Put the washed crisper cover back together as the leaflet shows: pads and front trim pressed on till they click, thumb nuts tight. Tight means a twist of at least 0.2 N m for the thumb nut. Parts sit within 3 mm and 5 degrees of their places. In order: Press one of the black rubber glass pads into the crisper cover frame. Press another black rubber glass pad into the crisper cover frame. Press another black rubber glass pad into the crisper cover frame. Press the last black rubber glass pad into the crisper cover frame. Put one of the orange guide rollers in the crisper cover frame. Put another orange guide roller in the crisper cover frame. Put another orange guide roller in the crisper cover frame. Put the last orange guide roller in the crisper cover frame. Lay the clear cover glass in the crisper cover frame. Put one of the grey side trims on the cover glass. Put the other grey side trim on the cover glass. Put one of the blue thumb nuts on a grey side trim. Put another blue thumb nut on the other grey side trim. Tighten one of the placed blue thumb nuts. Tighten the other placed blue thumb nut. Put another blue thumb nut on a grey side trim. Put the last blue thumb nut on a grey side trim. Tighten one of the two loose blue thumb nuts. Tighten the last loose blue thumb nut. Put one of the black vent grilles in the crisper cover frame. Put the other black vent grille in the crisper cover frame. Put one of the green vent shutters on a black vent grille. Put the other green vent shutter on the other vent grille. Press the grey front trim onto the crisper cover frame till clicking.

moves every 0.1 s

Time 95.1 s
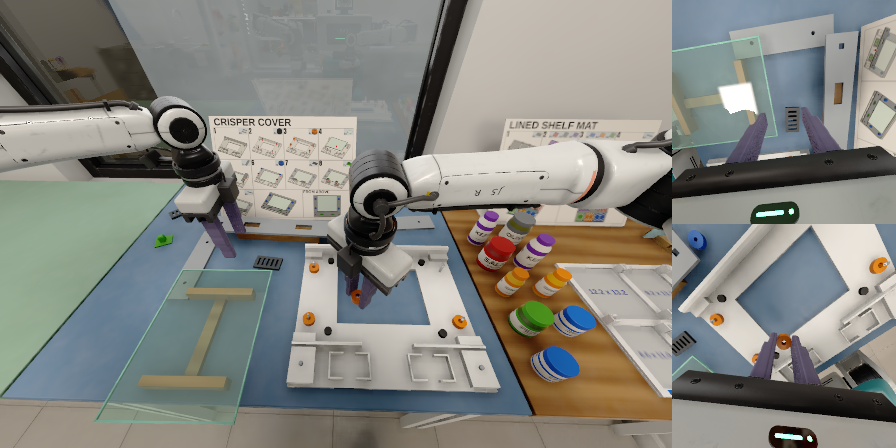C545 R514605304499600501569501428025e586532296 L443600334500600500501500600060e389523283

R549499525500474499500
R550500524500474499500
R550501524500473499500
R550500525500473499500
R549500524501474499500
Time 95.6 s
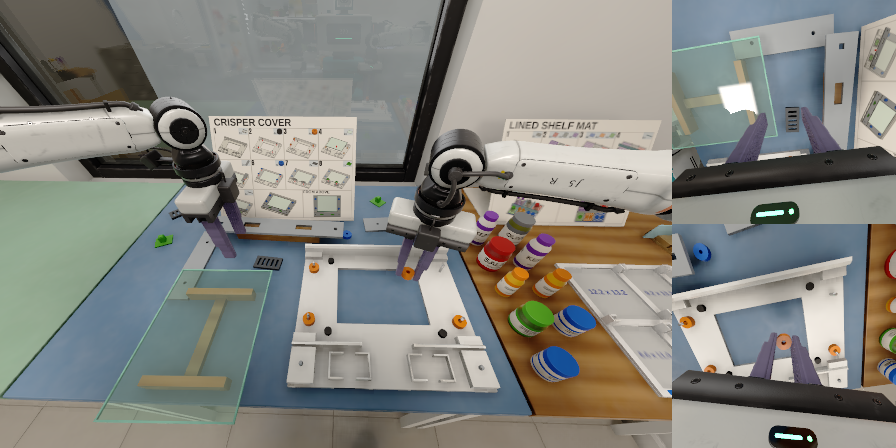C545 R541604317499600500595501470025e607533285 L443600334500600500501500600060e389523283

R549500524501474500500
R549501524500474500500
R546508522500475499500
R539516519501479499500e510504490
R524520512501487499500 Le500501500
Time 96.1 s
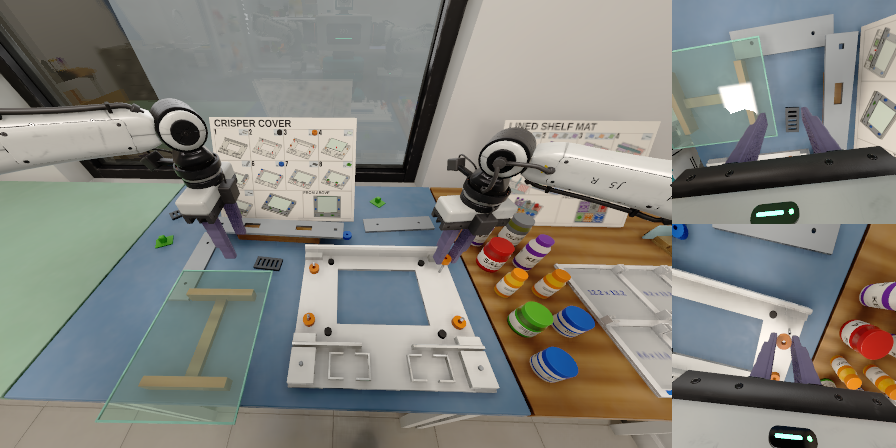C545 R565610329499600500599501513025e618536276 L443601334500600500501500600060e389524283

R511520505501494499500e501505498
R503513502
hold
R499501499 L500500500
hold
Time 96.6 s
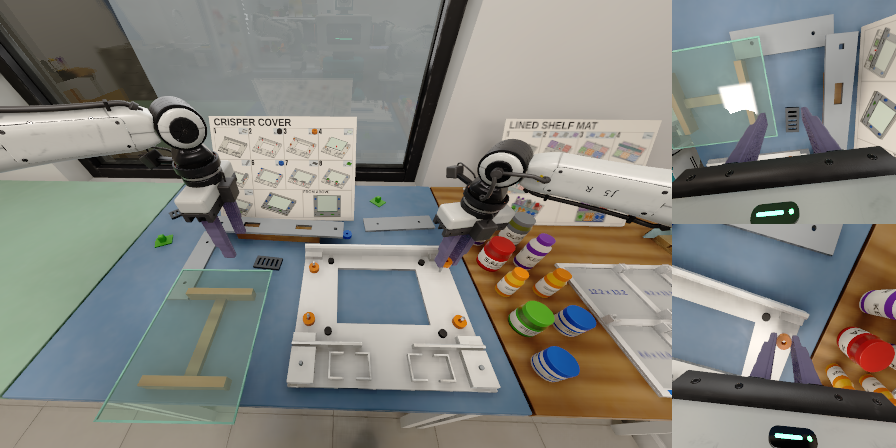C545 R567614330500600501599500516025e618537275 L443600334500600500501500600060e389523283

hold
hold
R499503500499500500500
R499506501
R499508501
R499510500
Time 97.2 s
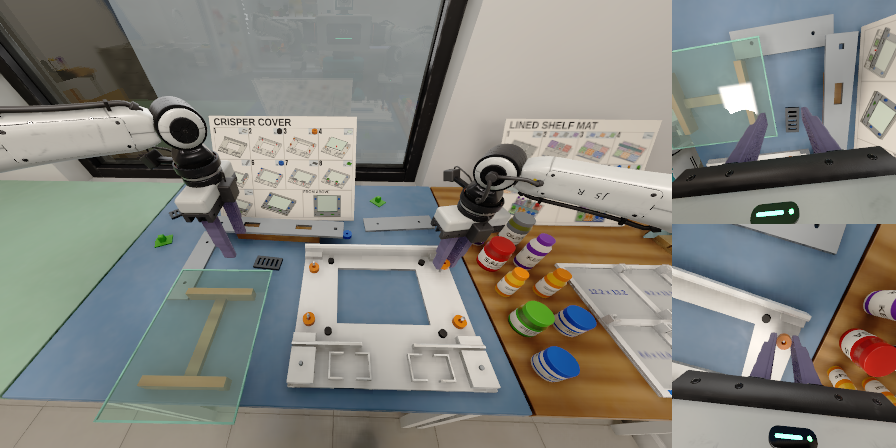C545 R566616330500600500599500516025e617538276 L443600334500600500501500600060e389523283

R500513500
R500514500
R500511500
R500508500
R500504500
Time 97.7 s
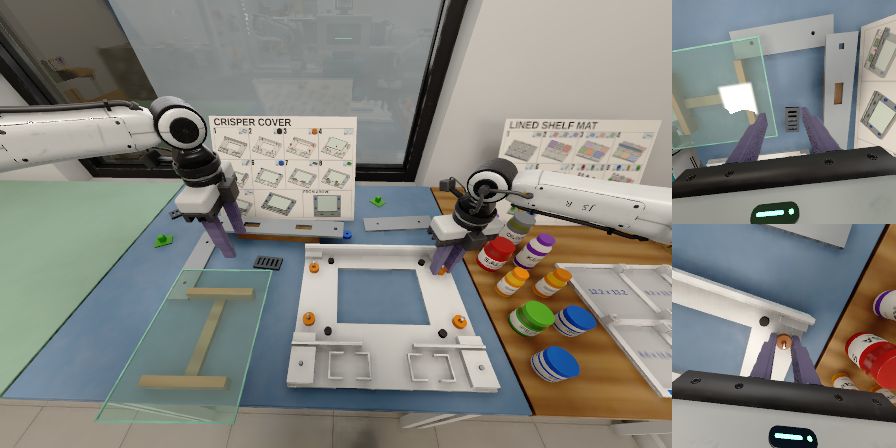C545 R566622330500600500599500516025e617540276 L443600334500600500501500600060e389523283

hold
R500501500
hold
R500501500500500500514
R500501500500500500508
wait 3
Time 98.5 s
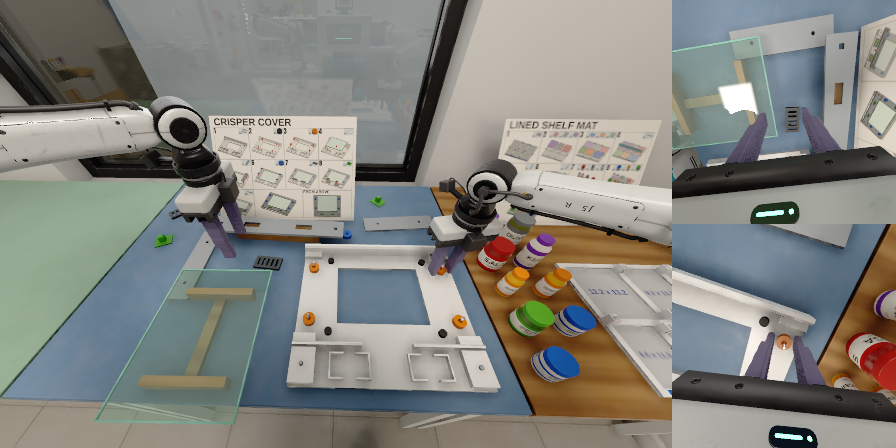C545 R566622330500600500599500516033e617540276 L443600334500600500501500600060e389523283

hold
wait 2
R500490500
R500478500
R500467500
R500462500
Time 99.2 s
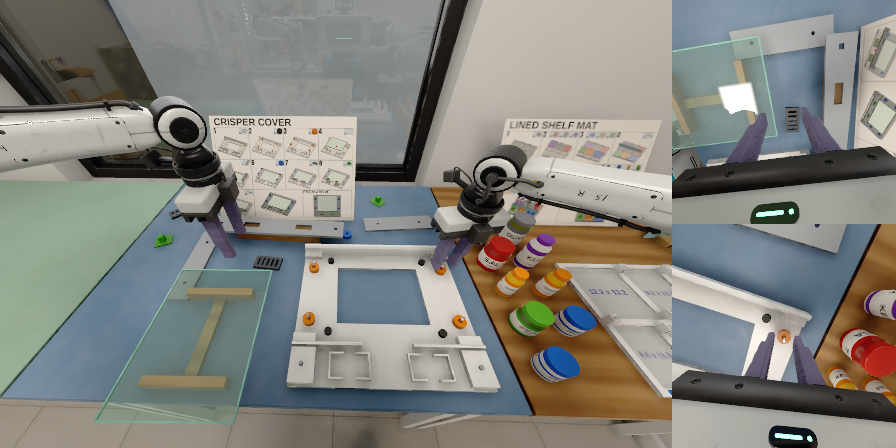C545 R566614330500600500599500516033e618537276 L443600334500600500501500600060e389523283

R500467500
R500478500
R500490500
hold
hold
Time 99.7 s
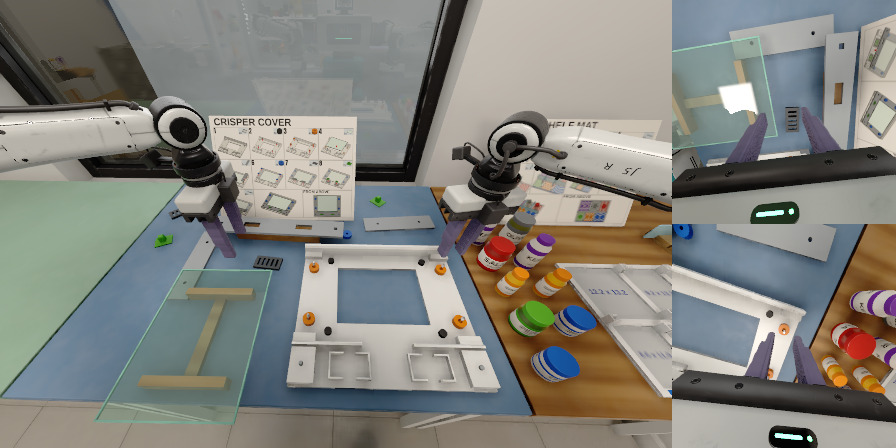C545 R566603330500600500599500516033e618534275 L443600334500600500501500600060e389523283

R500500500 B500500501
B500500506
B499500516
B498500527
B497500538
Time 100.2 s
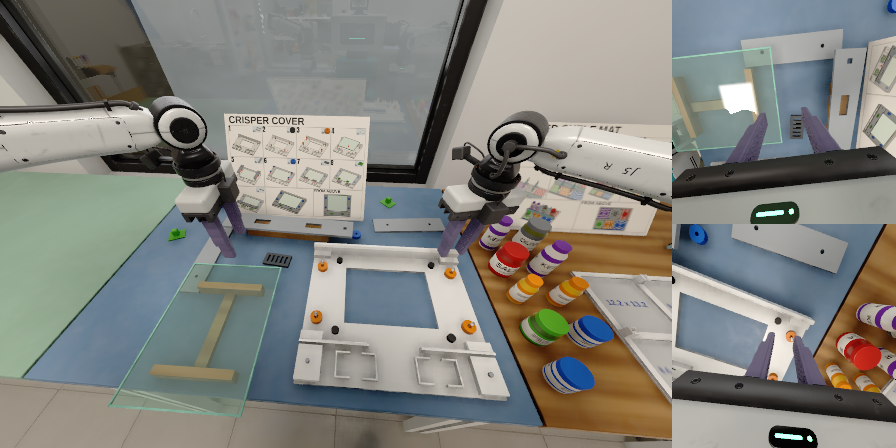C545 R566603330500600500599500516033e619534274 L443600334500600500501500600060e390523285

R499500501 L499500499 B497500548
R499500501 B497500557
R499500500500499500500 L499500500 B496500565
L499500500 B496500570
R499499500 B496499574
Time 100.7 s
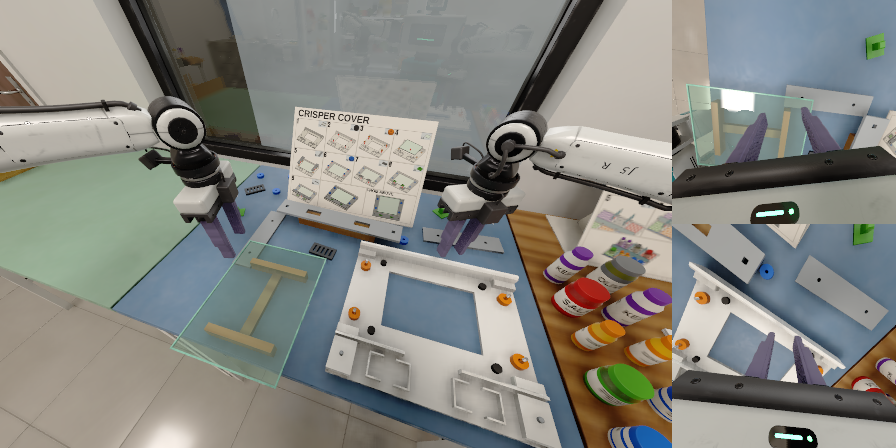C545 R566603330500600500599500517033e619534273 L442600333500600500501500600060e390523286

B495499576
L500500500 B495500576
B495500575
B496500573
B496500568
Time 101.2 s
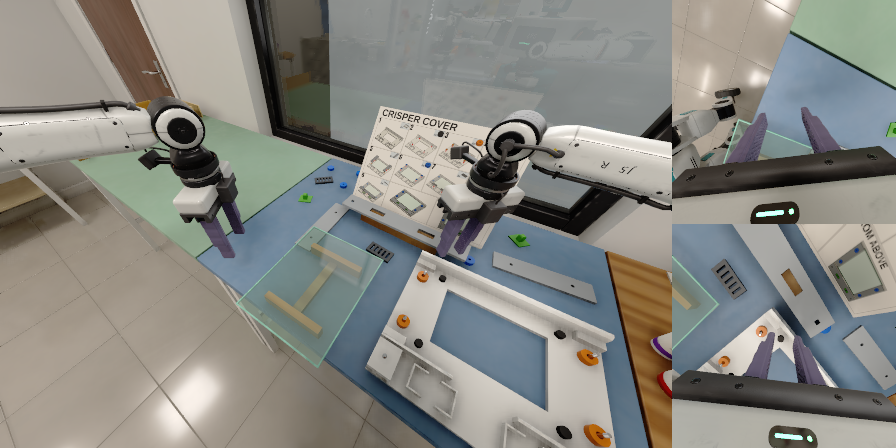C545 R566603330500600500599500517033e618534276 L442600333500600500501500600060e388523282

B496500561
B496499554
R501500499 B497499545
L501500500 B498500535
L501500501 B499500524
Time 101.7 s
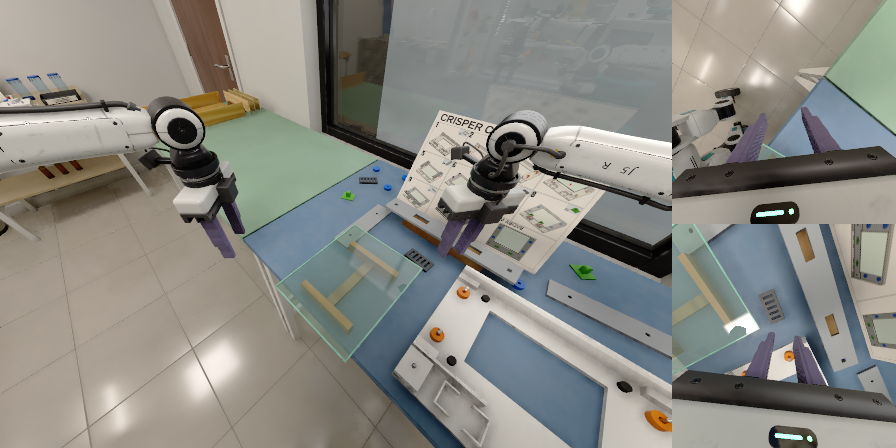C545 R566603330500600500599500517033e618534275 L442600333500600500501500600060e389523283

L501500501 B500500512
R502500500500501500500
hold
R500500500500500500500
L500500500
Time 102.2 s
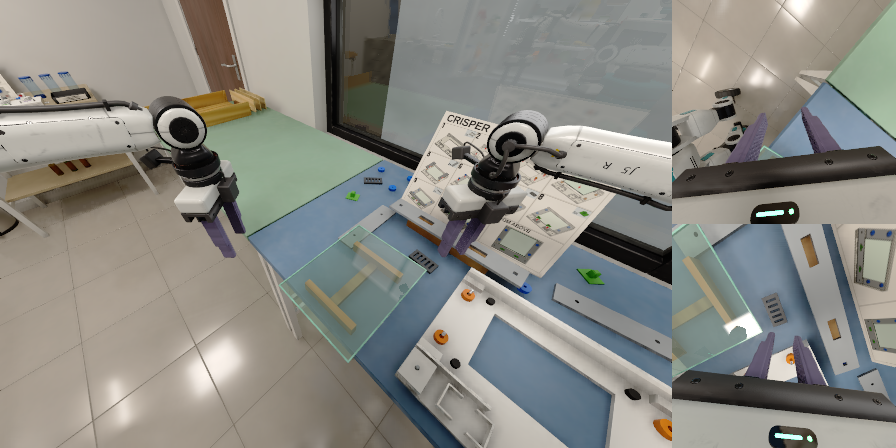C545 R566603330500600500599500516033e618534276 L443600334500600500501500600060e389523283

hold
hold
R494501504499506500537 L506501494500497499510
R487501510498514500500 L513502487500493498500
R478502516496522500500 L520503479500488498500
R472503520494529500500 L527504473500484497500
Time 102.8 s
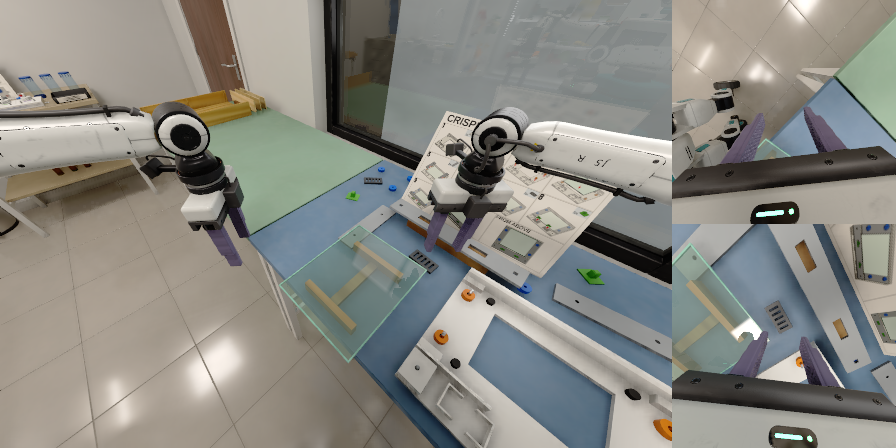C545 R561604334499600496600500496067e612534281 L448601328502600500491500600070e388523282

R468503523494532501500 L532504469501482496500
R467503524495533502500 L533505466501482496500e502497501
R468503523495533502500 L533505466501481495500e505496503
R471503521496530502500 L533505467501481495500
R478502516498522502500 L533505466501481496500
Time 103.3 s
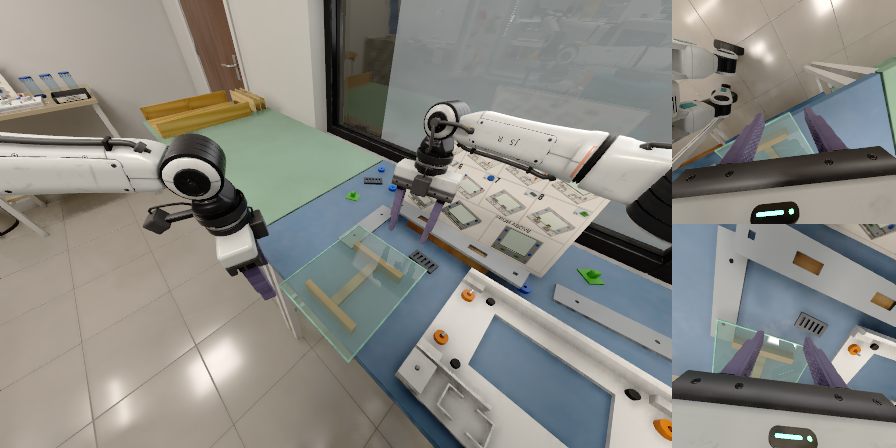C545 R543606346491599487580499440070e593536294 L466603310508600505457499590070e390522284

R486501511499514502500 L533505466501481496500
R494500505500507502500 L532504468501482496500
L528504472501484497500
L521503480501488498500e519495512
L513502487501493498500
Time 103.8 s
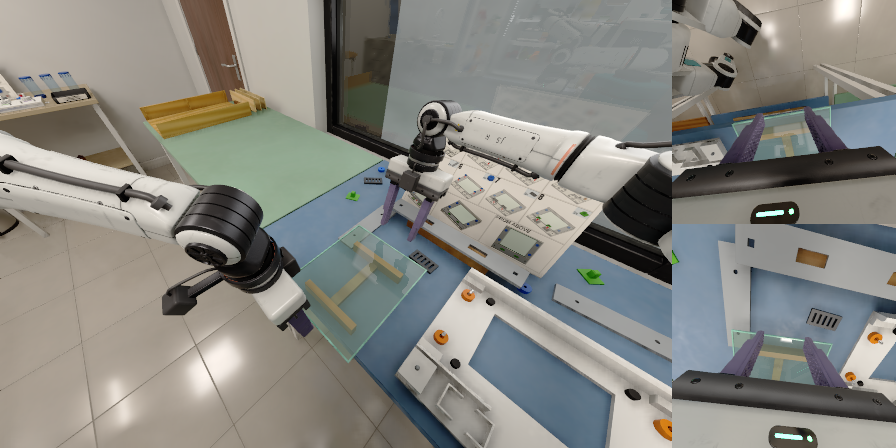C545 R540606349487598487571500429070e590537295 L481606294511599511432499573070e401520291

L506501494
L502500498500499499500
L500500500
hold
R500501500 L500502500
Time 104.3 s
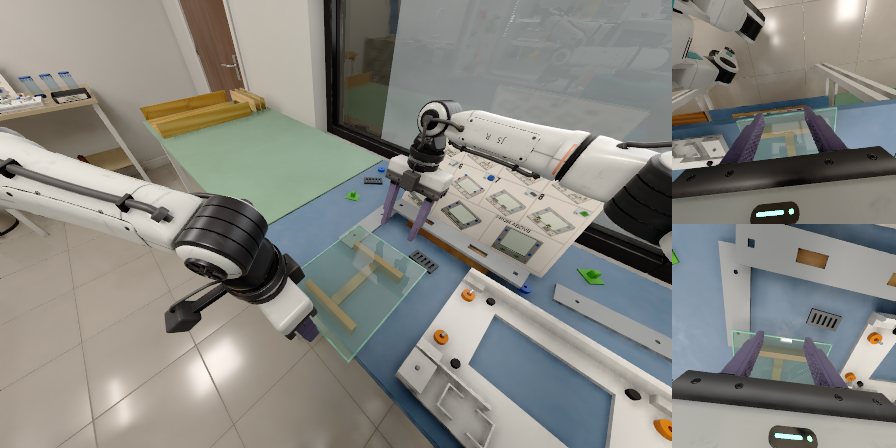C545 R540606349487598488571500430070e590537295 L483606293512598512429500571070e403520292

R500509500500501500500 L500509501
R500517500 L500516502
R500522500 L500521502
R499523499500500499500 L500523501
R499521499 L500520500
